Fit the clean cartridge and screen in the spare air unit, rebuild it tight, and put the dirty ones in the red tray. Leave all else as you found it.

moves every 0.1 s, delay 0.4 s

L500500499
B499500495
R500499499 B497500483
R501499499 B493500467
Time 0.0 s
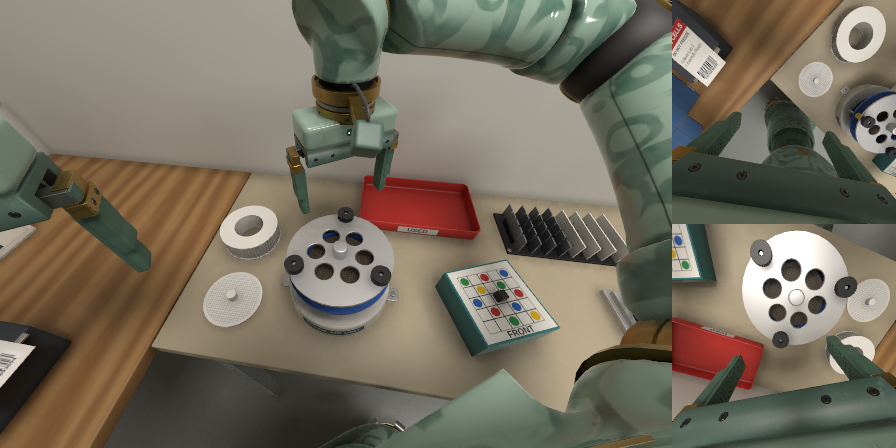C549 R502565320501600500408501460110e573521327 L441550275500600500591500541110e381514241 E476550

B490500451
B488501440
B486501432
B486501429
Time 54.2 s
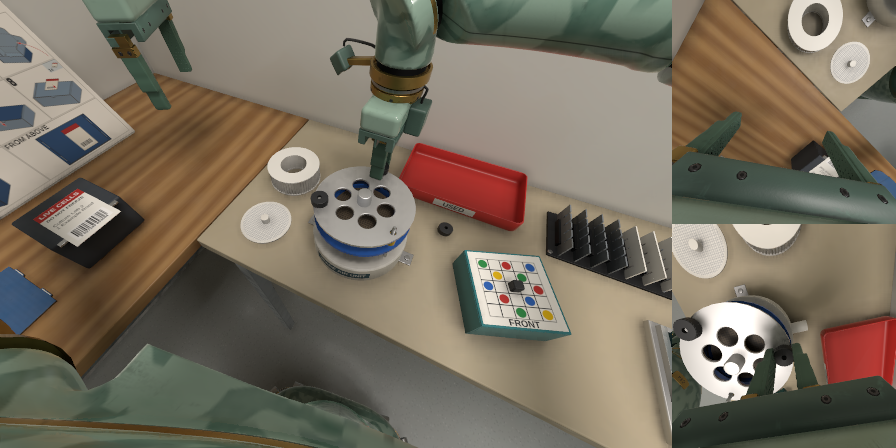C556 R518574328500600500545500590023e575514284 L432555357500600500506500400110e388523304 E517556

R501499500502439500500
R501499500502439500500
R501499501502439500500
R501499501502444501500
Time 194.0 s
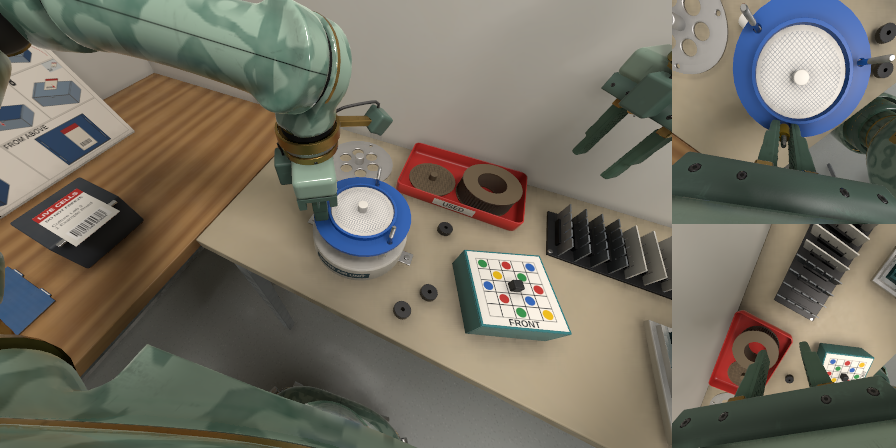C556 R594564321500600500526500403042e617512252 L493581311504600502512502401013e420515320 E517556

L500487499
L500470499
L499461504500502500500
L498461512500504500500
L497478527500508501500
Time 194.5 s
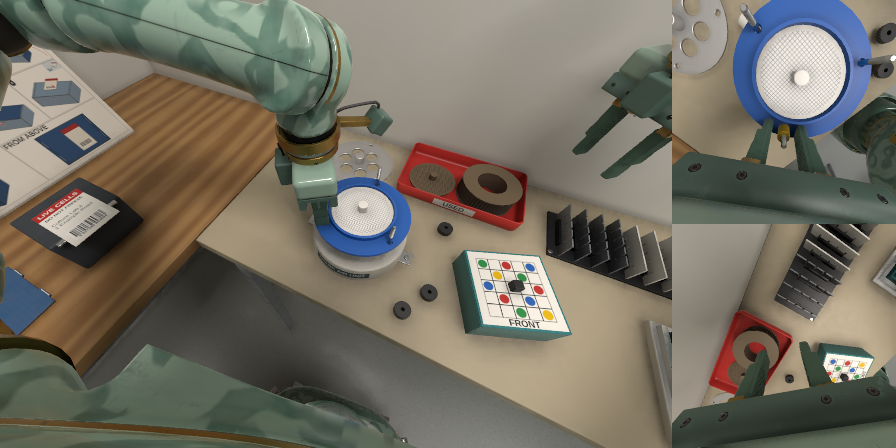C556 R594564321500600500526500403042e617512252 L493580311504600502512502401030e420515320 E517556

L496500540500513501500
L495517549500515501500
L494524552500516502500
L494526552500517502500
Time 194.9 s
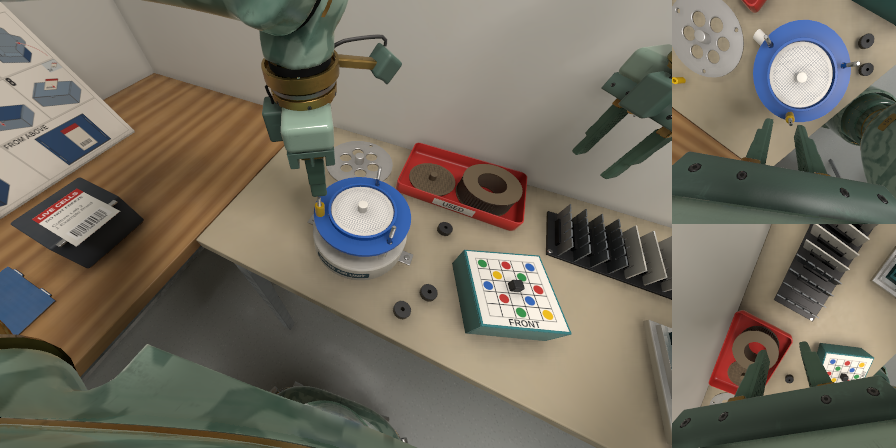C556 R594564321500600500526500403042e617512252 L492567313504600503509502400030e418507317 E517556

L495526551501517501500
L495527551501516501500
L495526551501516501500
L495526552501516501500
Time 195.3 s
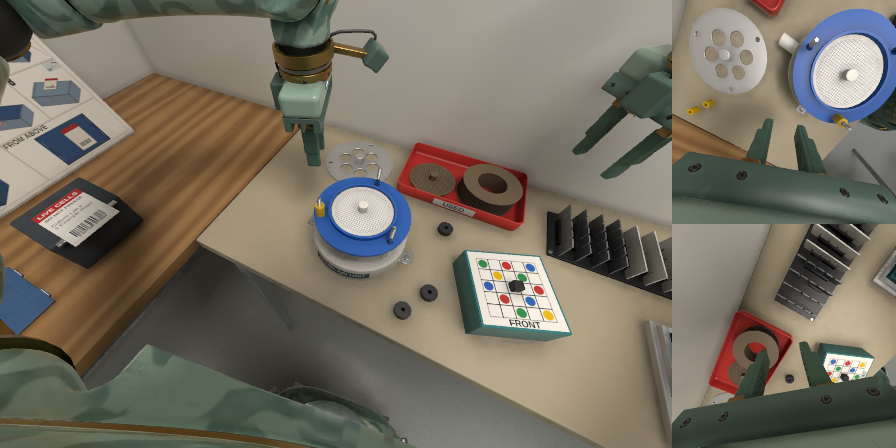C556 R594564321500600500526500403042e617512252 L490571332503600501488501401030e418516319 E517556

L495526551501516501500
L495524544501514501500
L496519535501512501500
L498511521
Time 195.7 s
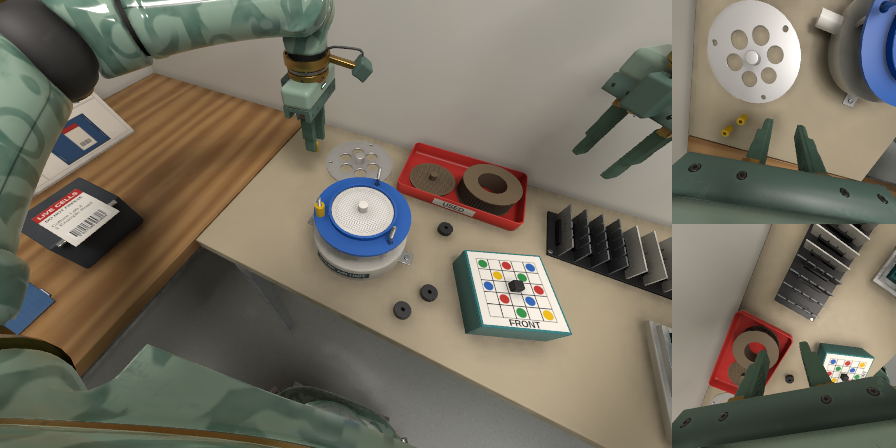C556 R594564321500600500526500403042e617512252 L488583357501600500462500408030e423527323 E517556

L499505508501503500500
hold
L500500500501500500500
hold
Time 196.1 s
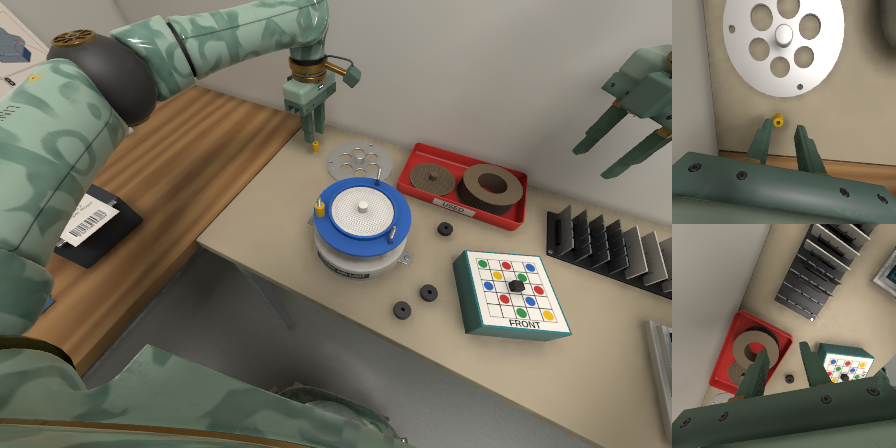C556 R594564321500600500526500403042e617512252 L486592374500600499445499417030e433536325 E517556

L500507500
L499517500
L499522501
L499519500501500500500
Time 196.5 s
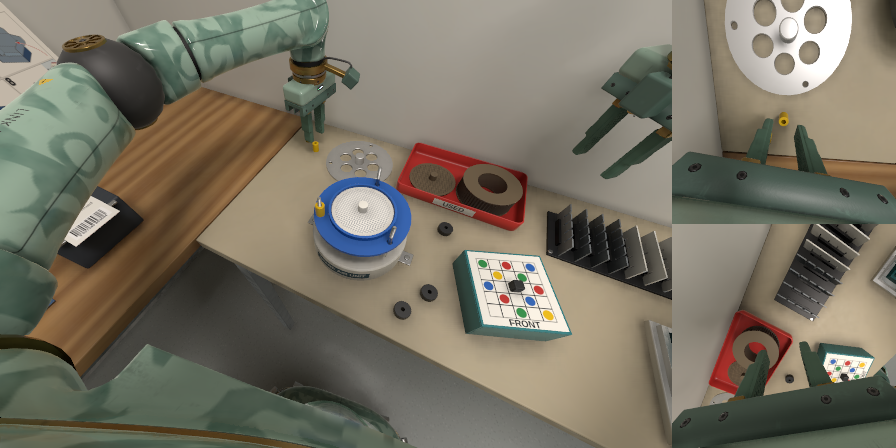C556 R594564321500600500526500403042e617512252 L486593376500600499444500417030e435537325 E517556

L500512500
hold
hold
L500499499500500500476
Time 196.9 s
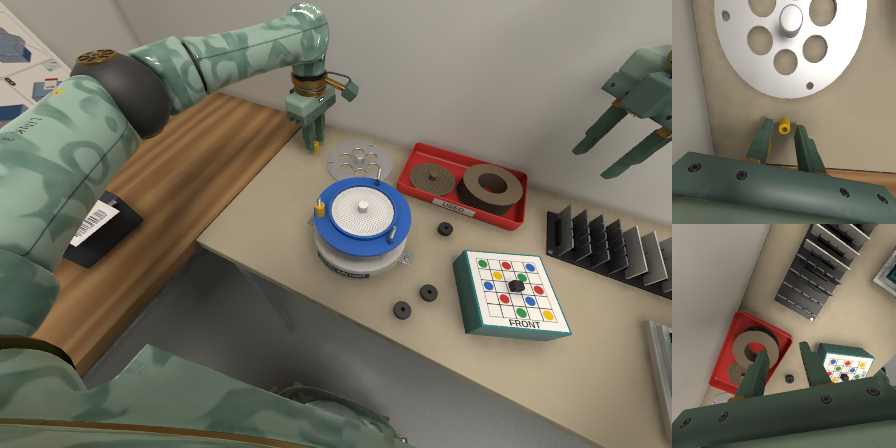C556 R594564321500600500526500403042e617512252 L486600376500600500444500417030e435540325 E517556

hold
hold
hold
hold
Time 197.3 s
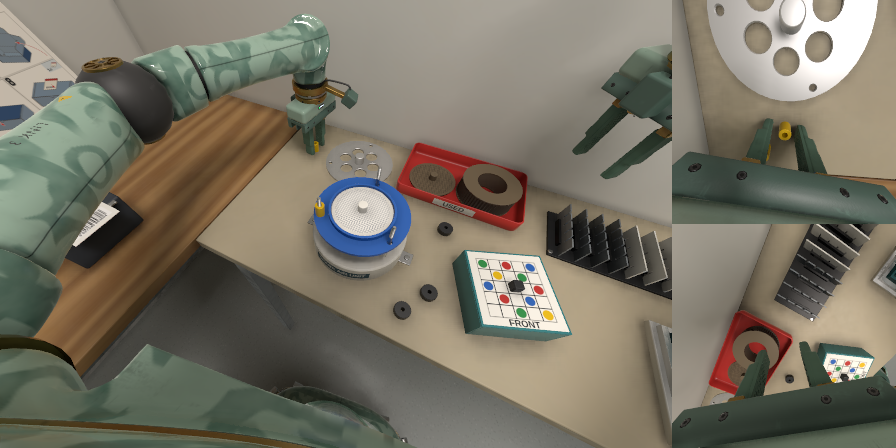C556 R594564321500600500526500403042e617512252 L486602376500600500444500417030e435542325 E517556

hold
L506491489500509500500
L513482478500518500500
L519476470500525500500
L522473465500530500500
L523472463499532501500e501484500
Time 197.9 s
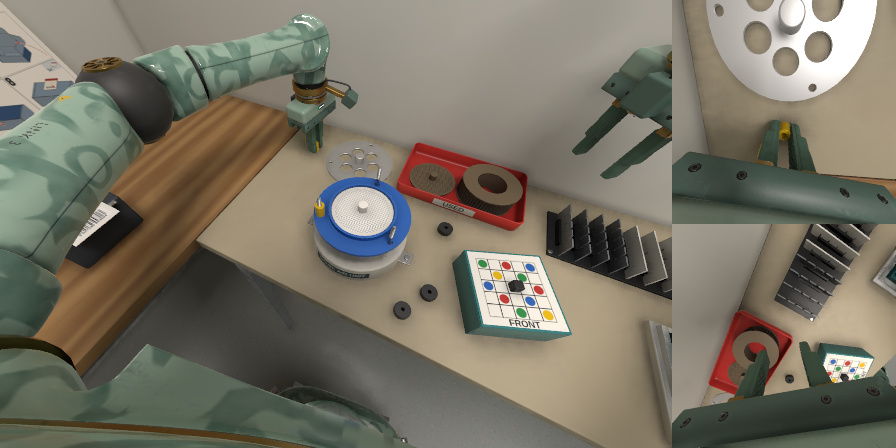C556 R594564321500600500526500403042e617512252 L486602376500600500444500417013e435542325 E517556

L523472462499531501500
L524471462499531500500
L524471462499532500500
L523472463499532500500
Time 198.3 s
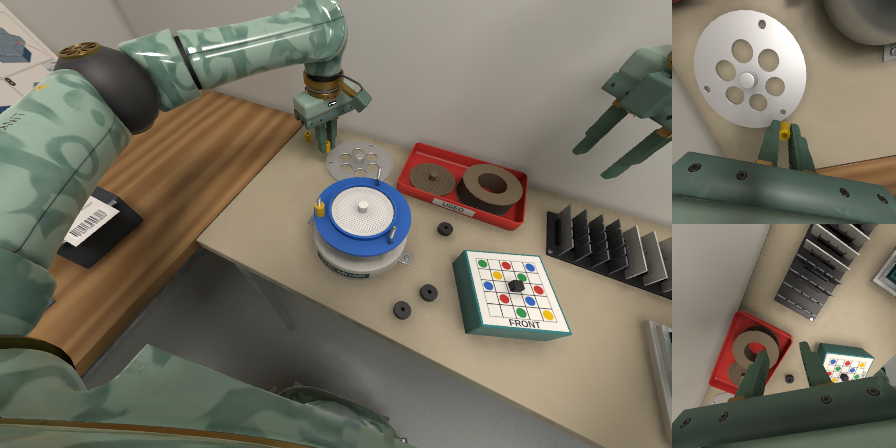C556 R594564321500600500526500403042e617512252 L494593364501600501419501441013e433539325 E517556

L524471463500532500500
L523472462500531501500
L522473464500529501500
L518477470499525500500
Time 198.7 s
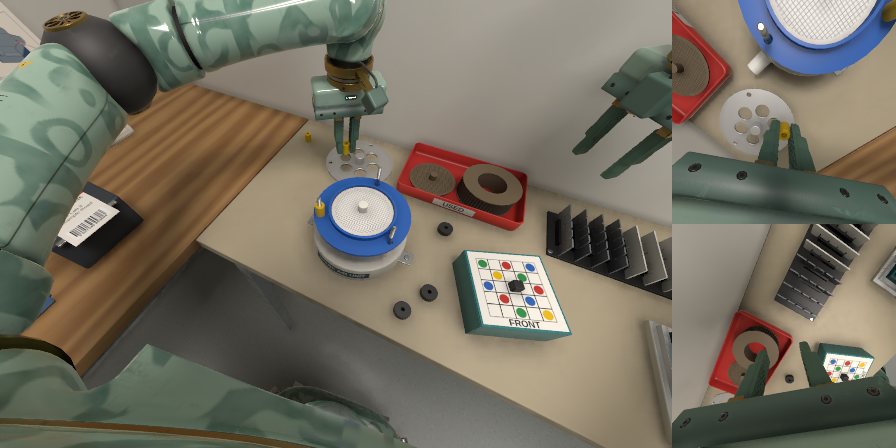C556 R594564321500600500526500403042e617512252 L503581349500600500401500483013e436532325 E517556

L513484478499518500500
L507491488500510500500
hold
hold
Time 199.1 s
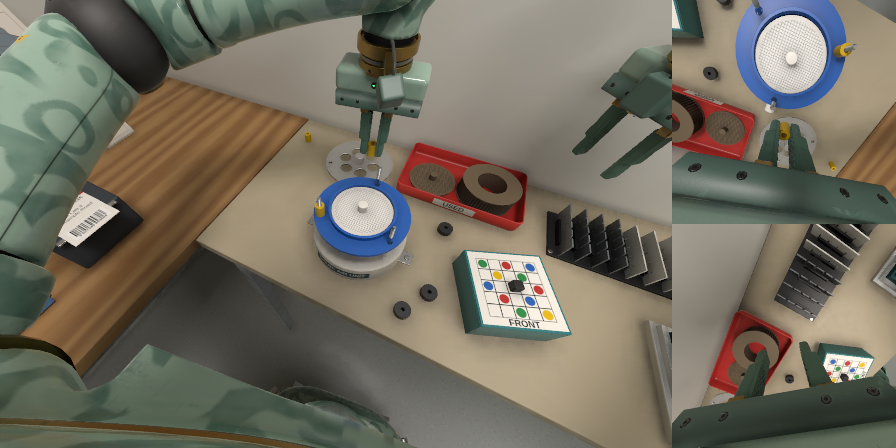C556 R594564321500600500526500403042e617512252 L513569333500600501404499529013e443526325 E517556

hold
hold
L500509500
L500517500
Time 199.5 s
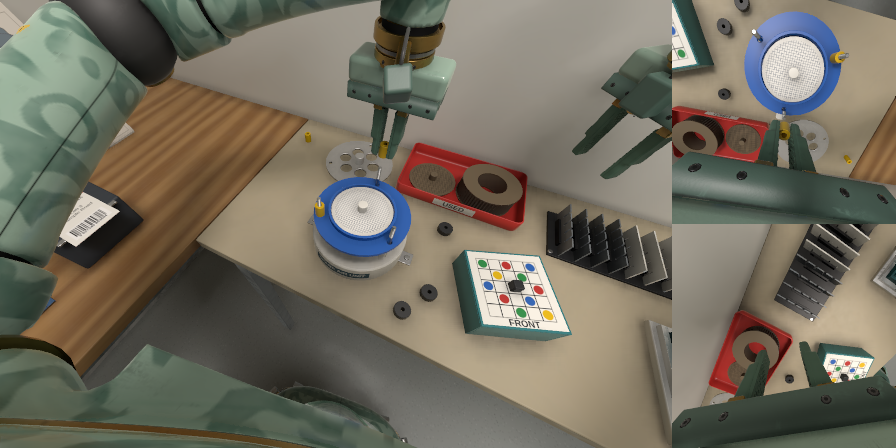C556 R594564321500600500526500403042e617512252 L517565328500600500411500545013e447523324 E517556

L499518500
L499512499
L499506499
L500505499499500500500
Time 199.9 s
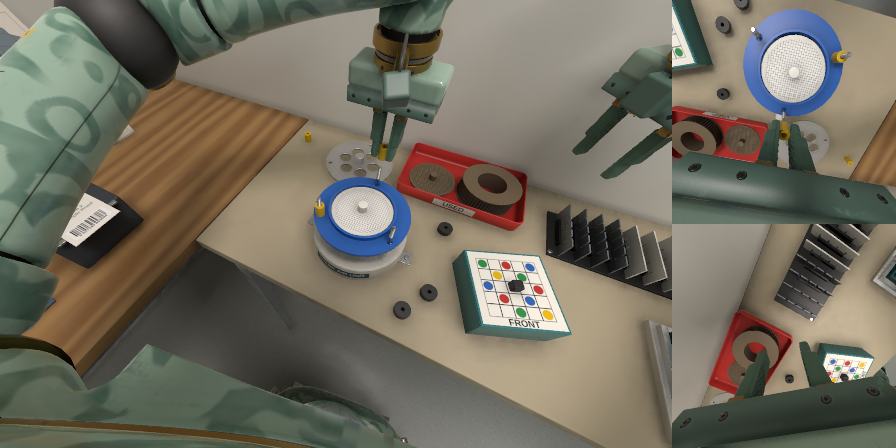C556 R594564321500600500526500403042e617512252 L517567328500600500411500545013e446525324 E517556

hold
hold
hold
L500504499
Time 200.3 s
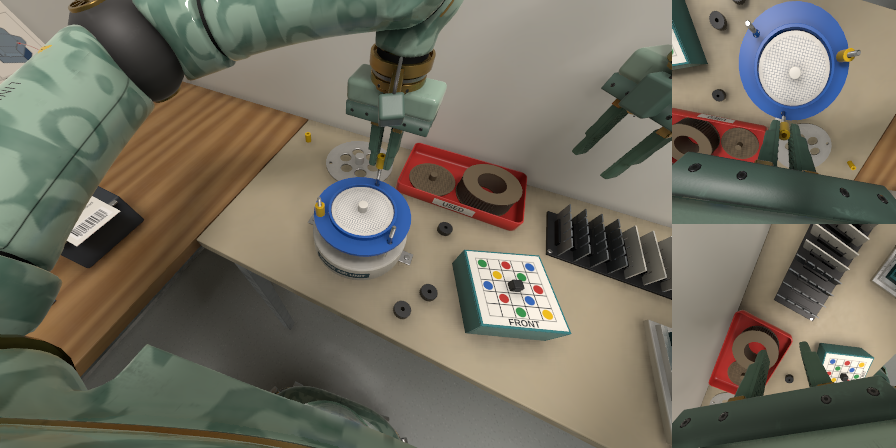C556 R595564321500600500526500403042e617512253 L517571328500600501411500545013e446528325 E517556

hold
L500503500
L500502499
L501501499
L500501498
L499502498
L500501500
L500500501
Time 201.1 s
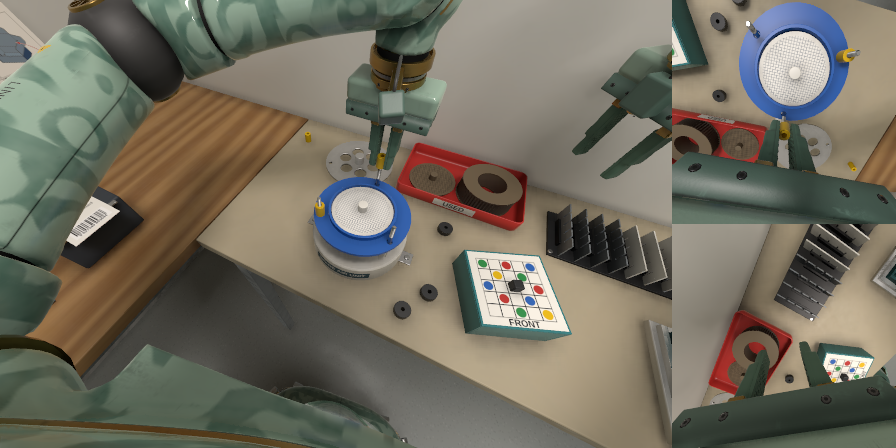C556 R594564321500600500526500403042e617512253 L517570328500600500411500545013e446528325 E517556

hold
L500501500
L500502500
L500503500
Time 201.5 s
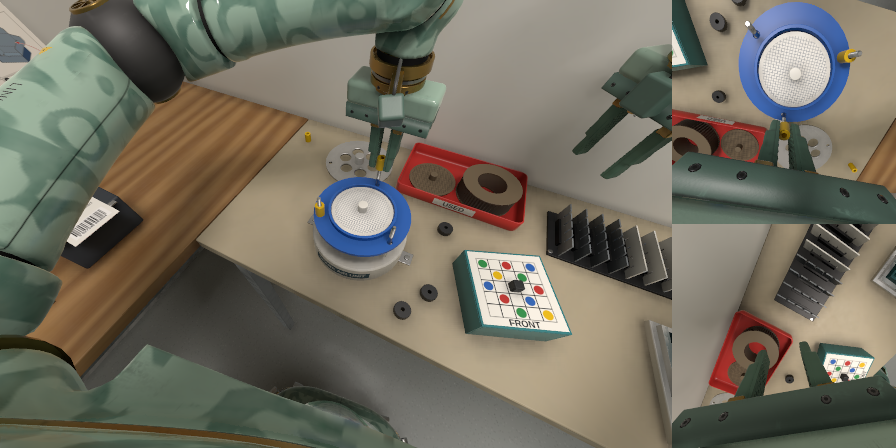C556 R594564321500600500526500403042e617512252 L517571327500600499411500545013e446528325 E517556

L500503500
L500502500
L500502500
L500502499
L500502499
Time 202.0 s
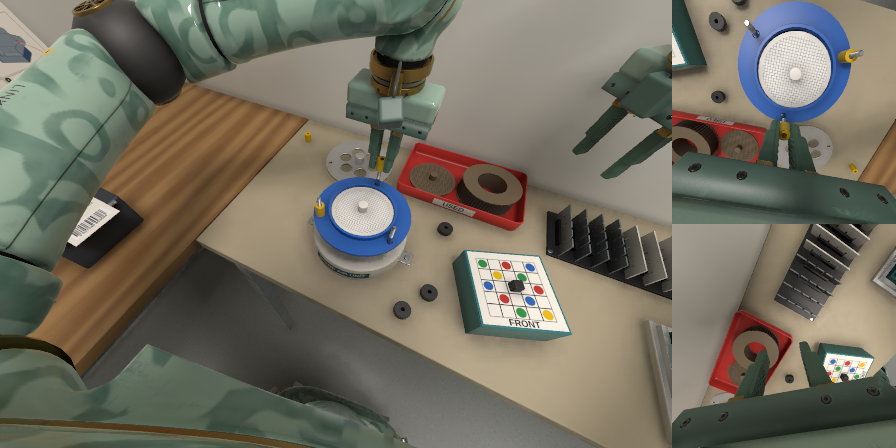C556 R594564321500600500526500403042e617512252 L517572328500600500411500545013e446529325 E517556

L500502499
L499502500
L499502500
L500502500
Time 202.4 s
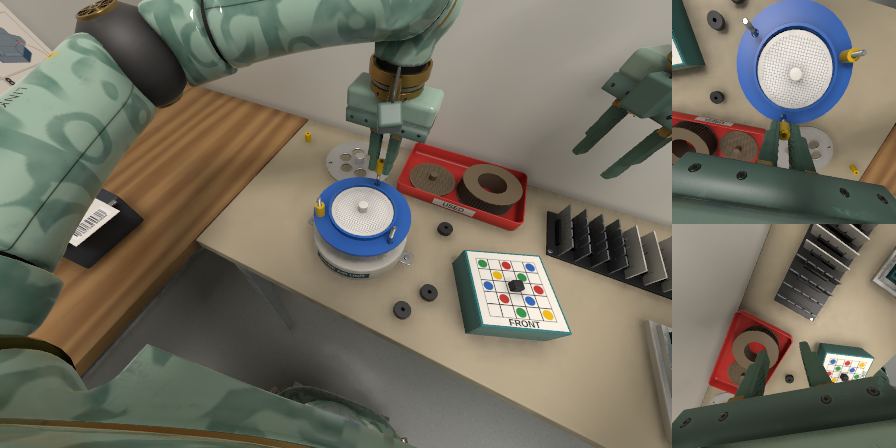C556 R594564321500600500526500403042e617512252 L517573328500600500411500545013e446530325 E517556

L500502500501500500500
L500502500
L500502499
L500502499
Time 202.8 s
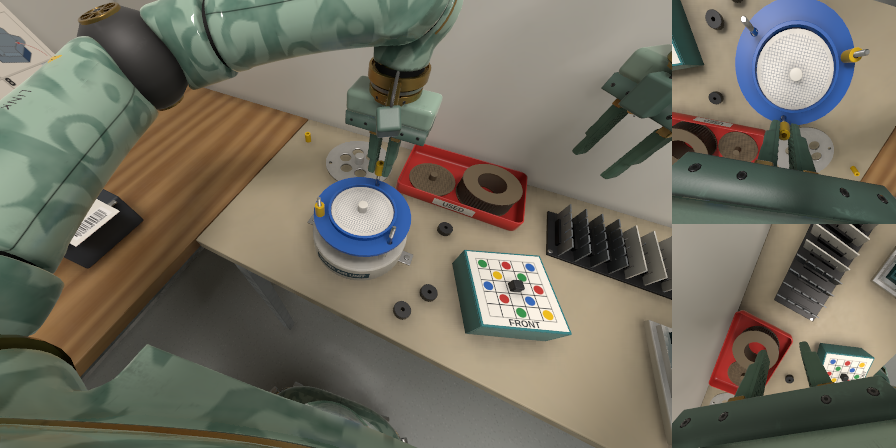C556 R594564321500600500526500403042e617512252 L517574328500600500411500545013e446531325 E517556

L500502500
L499502500
L500502500
L500502500
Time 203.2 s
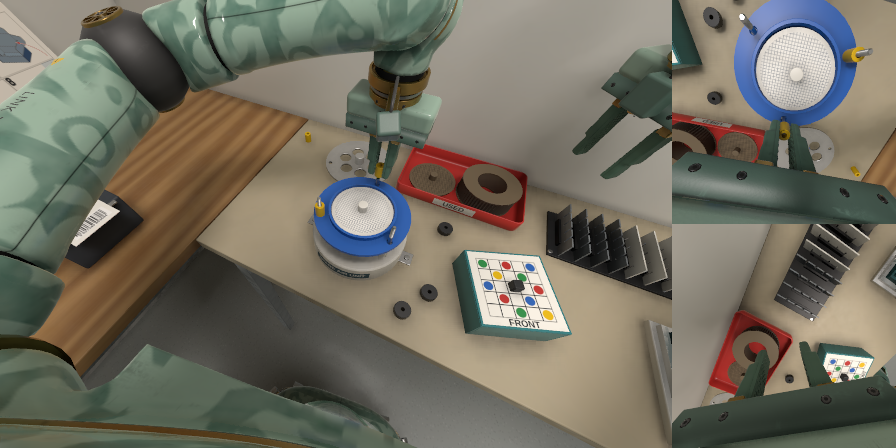C556 R594564321500600500526500403042e617512252 L517575328500600500411500545013e446531325 E517556

L500502500
L500502499
L500502499
L500503499
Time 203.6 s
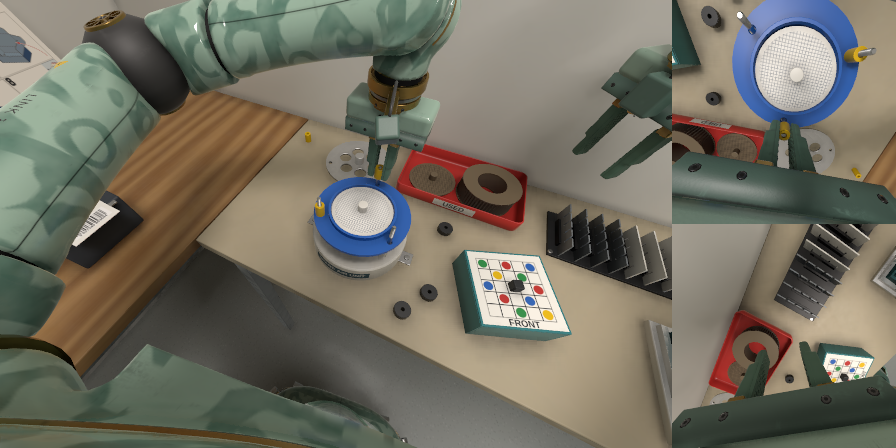C556 R594564321500600500526500403042e617512252 L517576328500600500411500545013e446532325 E517556

hold
hold
L499503500
L499502500
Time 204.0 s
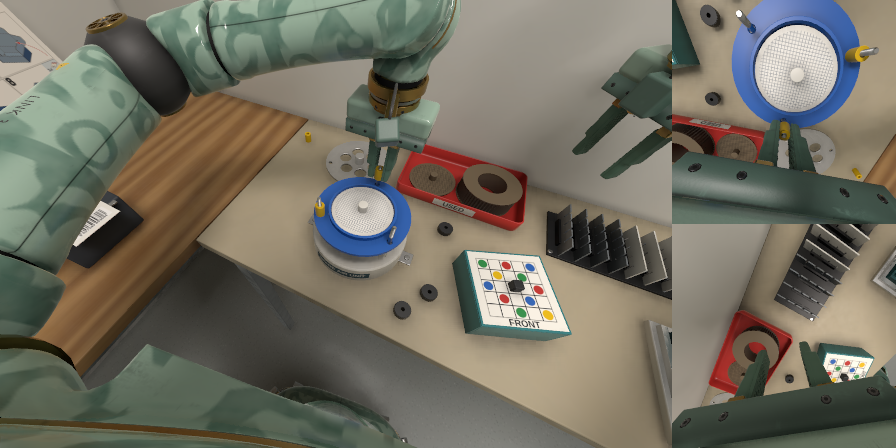C556 R595564321500600500526500403042e617512252 L517577328500600501411500545013e446533325 E517556

L499502500501500500500
L500500500500500500500
hold
hold
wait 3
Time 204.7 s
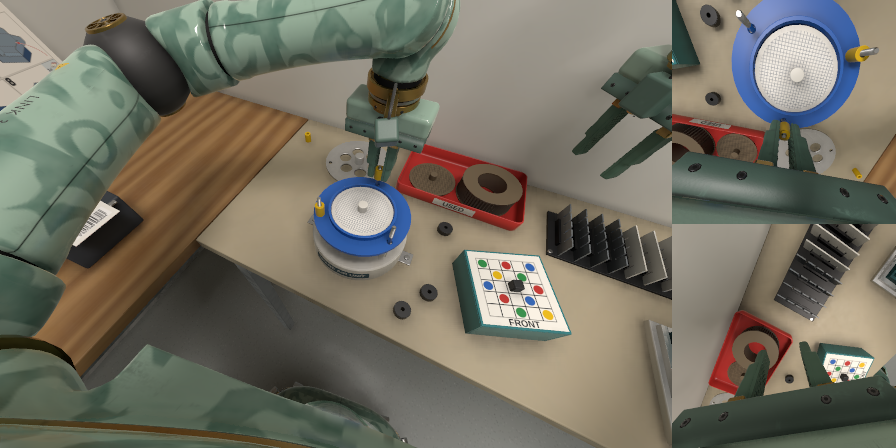C556 R594564321500600500526500403042e617512252 L517577328501600501411500545013e445533325 E517556

hold
L500501500
L500502500
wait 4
L500502499
hold
L499502500
hold
hold
L500502501
hold
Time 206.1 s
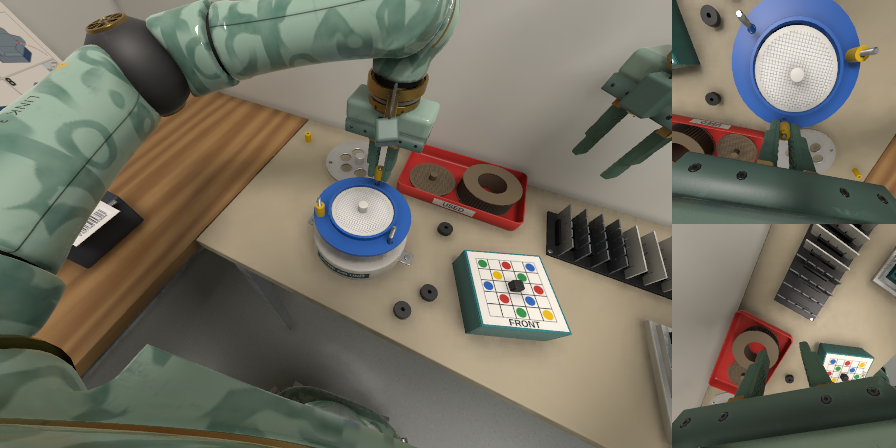C556 R594564321500600500526500403042e617512252 L517577328501600500411500545013e446533325 E517556

hold
L501502501
L502502500
hold
L501502499
hold
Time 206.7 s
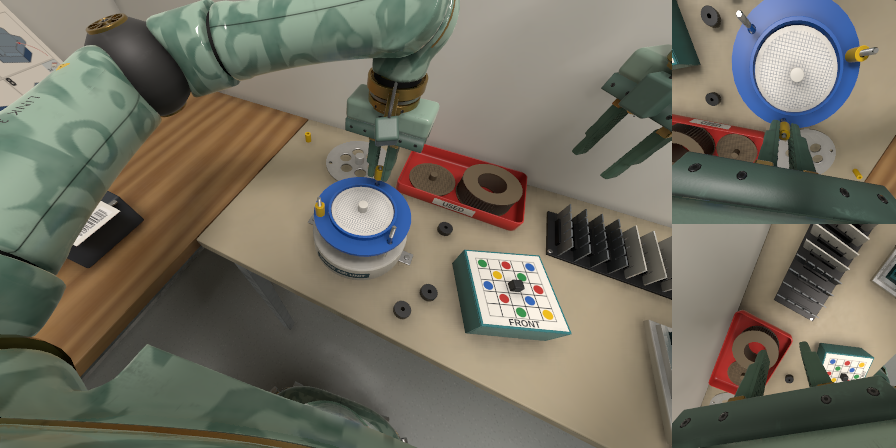C556 R594564321500600500526500403042e617512253 L517577328501600500411500545013e446533325 E517556

L501502498
hold
L499501498
L498502498
L498501500
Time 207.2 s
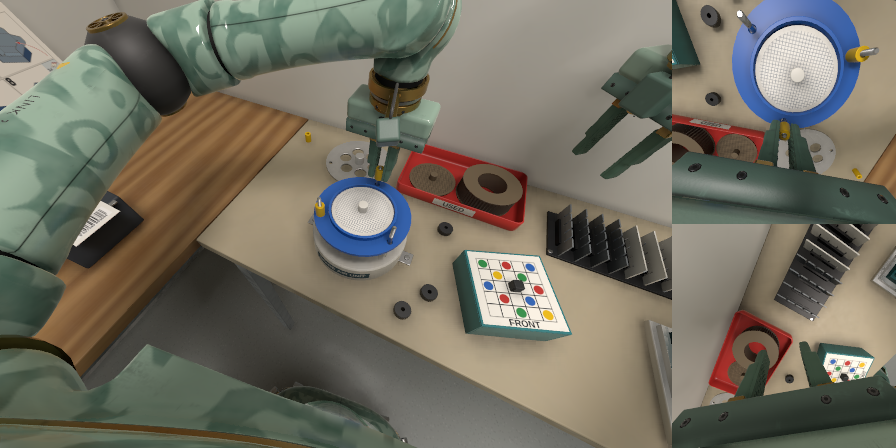C556 R594564321500600500526500403042e617512252 L517577327500600500411500545013e446533325 E517556

L500500500
L501500500
L501502500
hold
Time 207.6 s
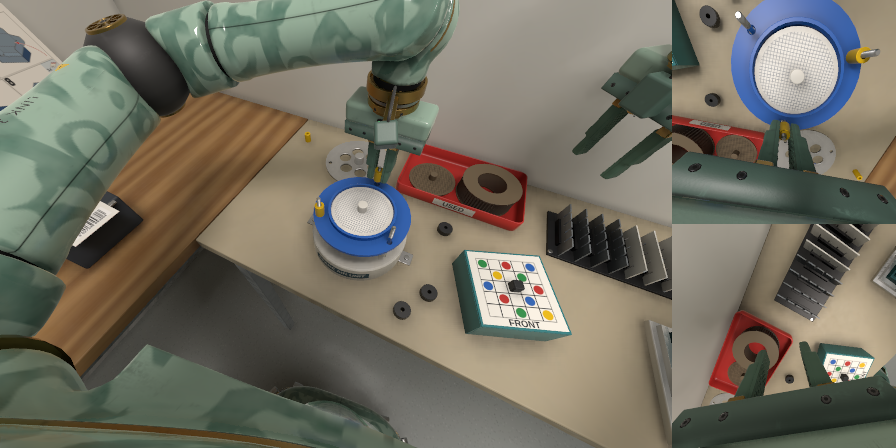C556 R594564321500600500526500403042e617512252 L516577327500600501411500545013e445533325 E517556

L500502499
L500502499
L500503499
hold
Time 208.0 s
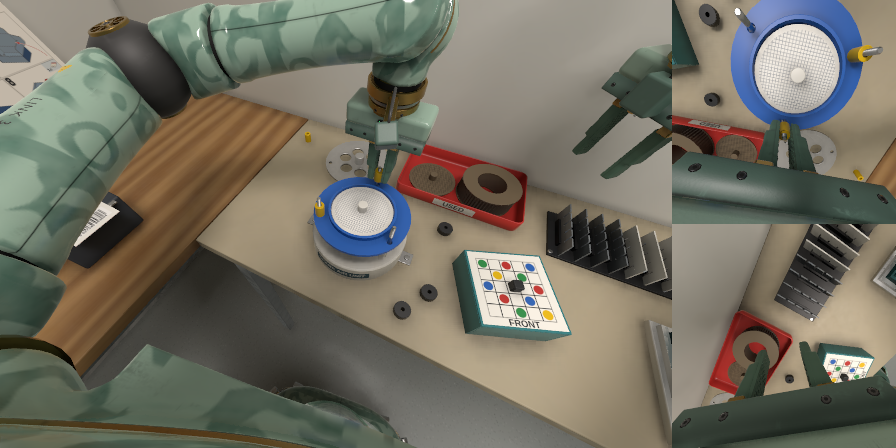C556 R594564321500600500526500403042e617512252 L517578327500600500411500545013e446533325 E517556

L500502500
L500502500501500500500
L500502500
L500502499
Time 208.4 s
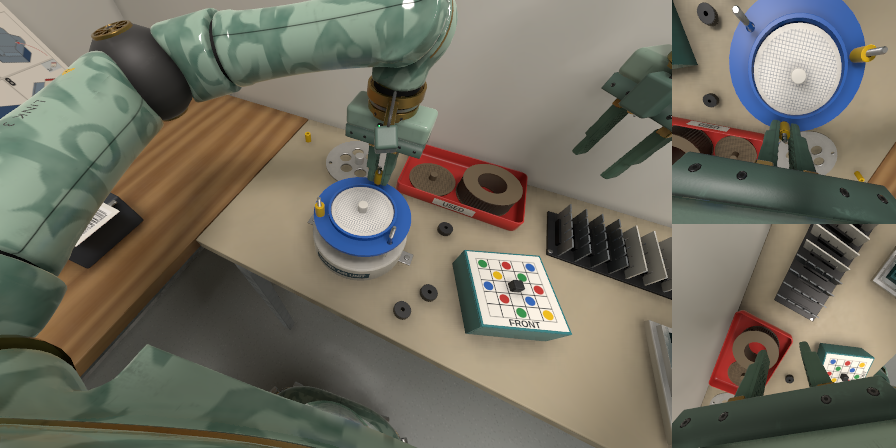C556 R594564321500600500526500403042e617512252 L517579327500600500411500545013e446534325 E517556

L500502500
L500502500
L500502500
L500503499
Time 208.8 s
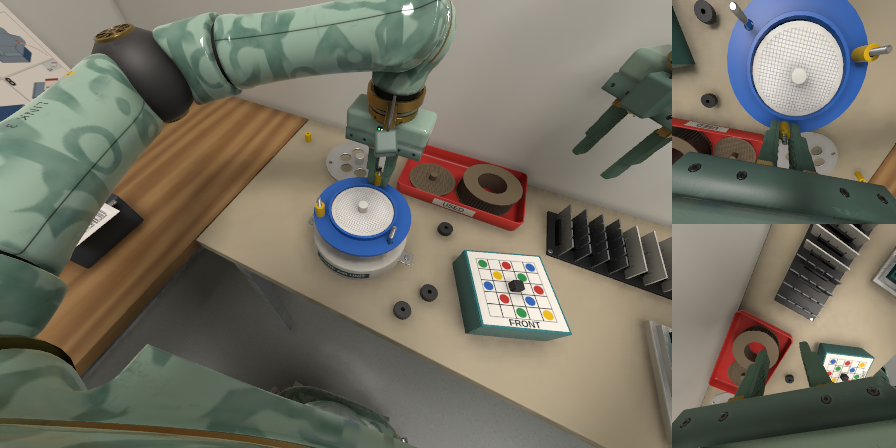C556 R594564321500600500526500403042e617512252 L517580327500600501411500545013e446535325 E517556

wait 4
L499502500
hold
L500500500
hold
hold
hold
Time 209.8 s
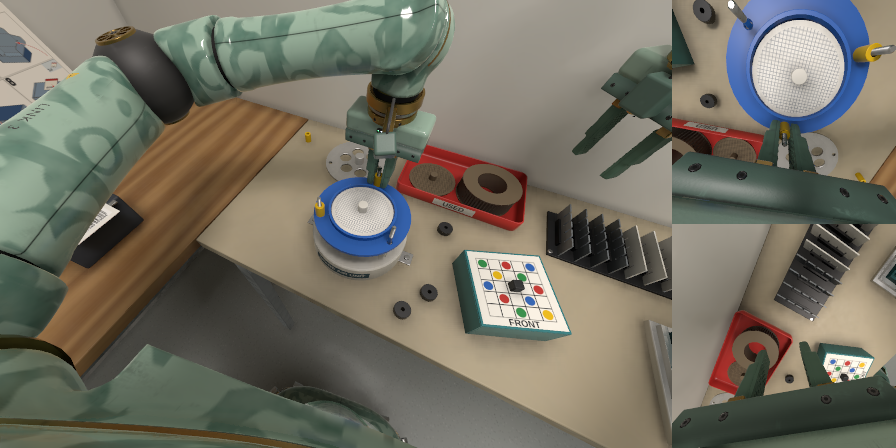C556 R594564321500600500526500403042e617512252 L517580327501600501411500545013e445535325 E517556

hold
L500500500500500500517
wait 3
L500497499
L500486499
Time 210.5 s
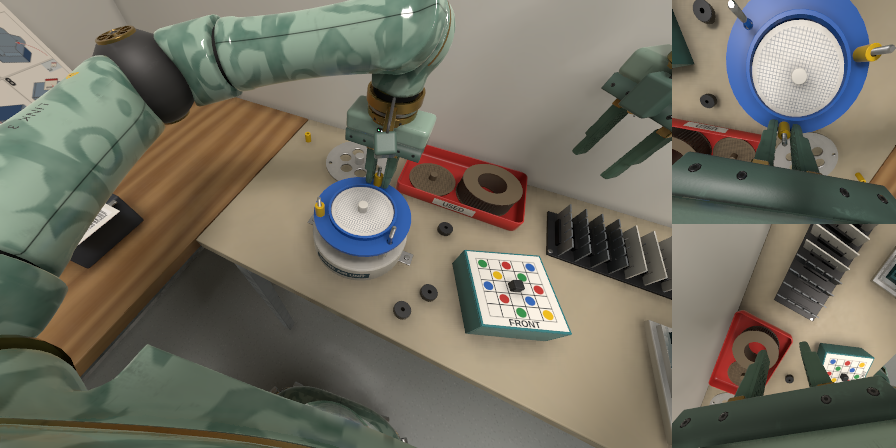C556 R594564321500600500526500403042e617512252 L517580327500600501411500545030e446535325 E517556

L499471499
L497462503500498500500
L494461509500496500500
L487477519500491500500
L480495530500487500500
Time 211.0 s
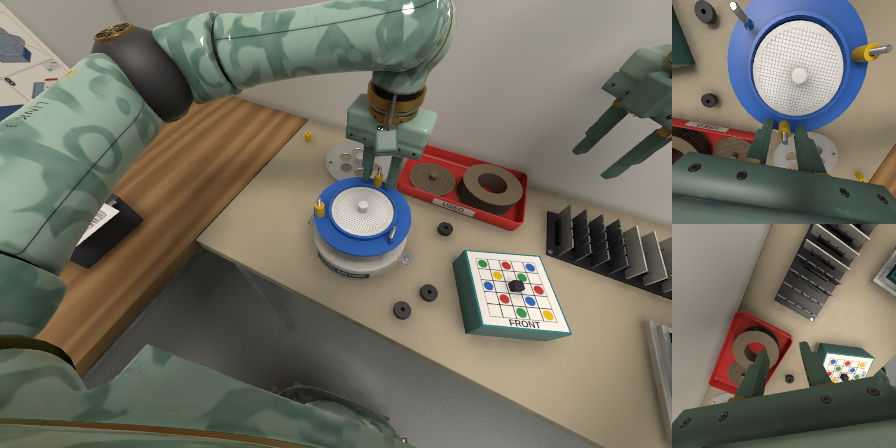C556 R594564321500600500526500403042e617512252 L517580327500600501411500545030e446534325 E517556

L476511537500484500500
L475519540500483500500
L475522539500483500500
L475522540500482499500
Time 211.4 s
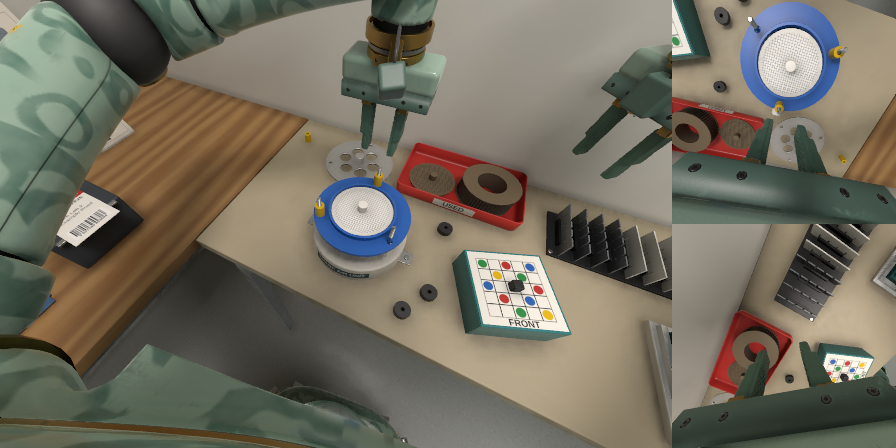C556 R594564321500600500526500403042e617512253 L514565332500600501408500539030e444523324 E517556

L475522540500482499500
L475523540500483500500
L475522539501483500500
L475522539501483500500
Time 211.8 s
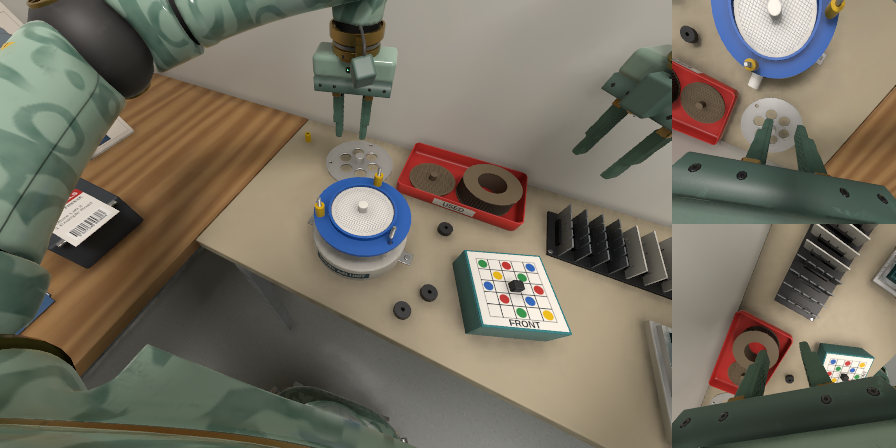C556 R594564321500600500526500403042e617512252 L504571348500600500401500516030e437528325 E517556

L475522540501483500500
L476522539500483500500
L480519533501485500500
L486513524501489500500
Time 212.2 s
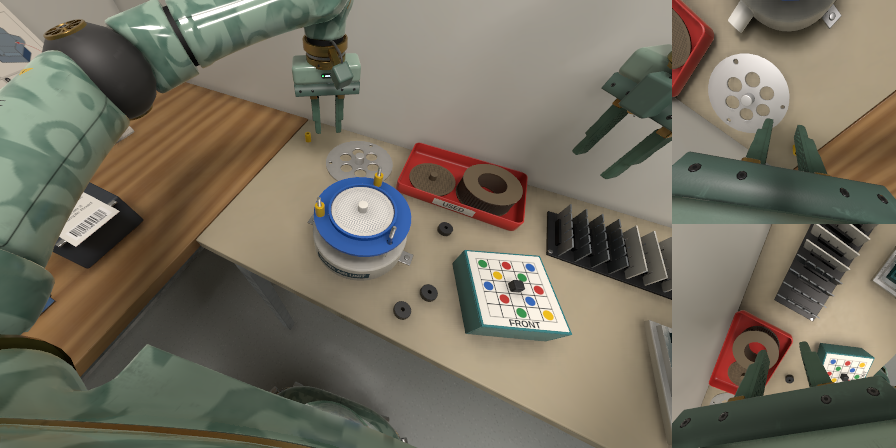C556 R594564321500600500526500403042e617512252 L495580363500600500400500493030e434535325 E517556

L492507513
L498502504
L501499500501500500500
hold
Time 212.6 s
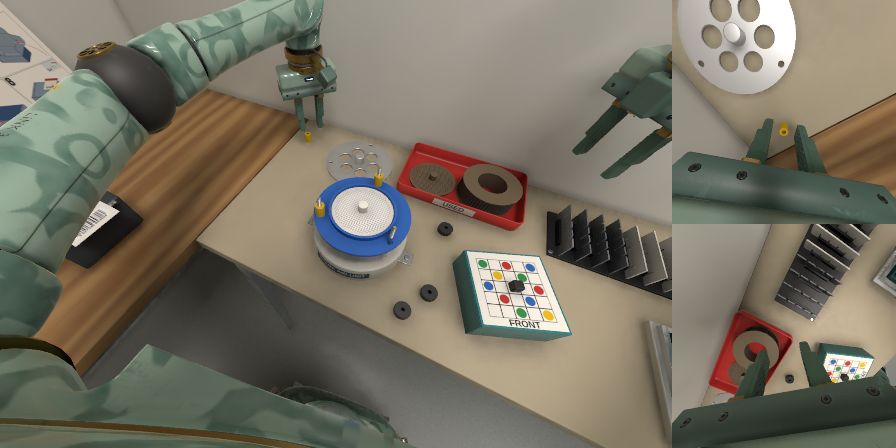C556 R594564321500600500526500403042e617512252 L484590380500600499405500468030e438539325 E517556

L500500500
L500510500
L500520500
L500522500
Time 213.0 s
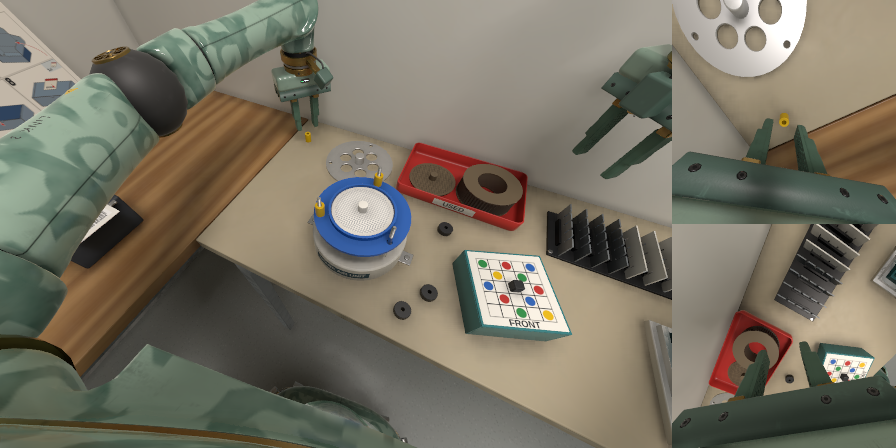C556 R594564321500600500526500403042e617512252 L481593385500600500408500461030e441540325 E517556

L500517500
L500509499
L500503499
hold
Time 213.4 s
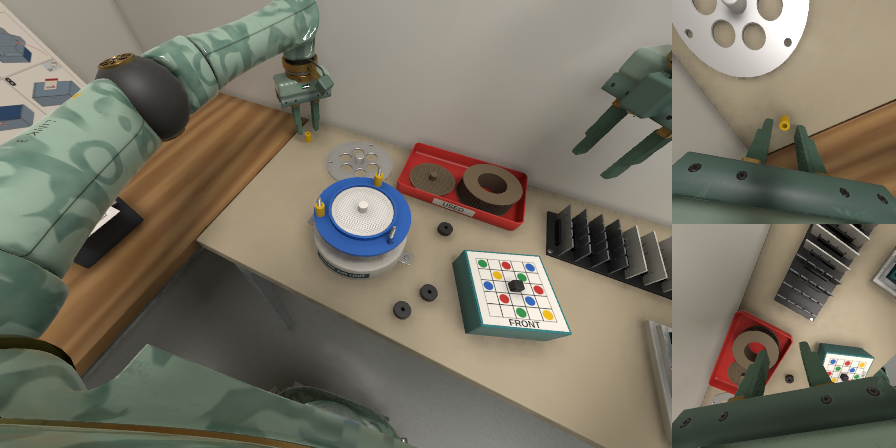C556 R594564321500600500526500403042e617512252 L481595385500600500408500461030e441542325 E517556

hold
L500499499500500501476
hold
L500499500
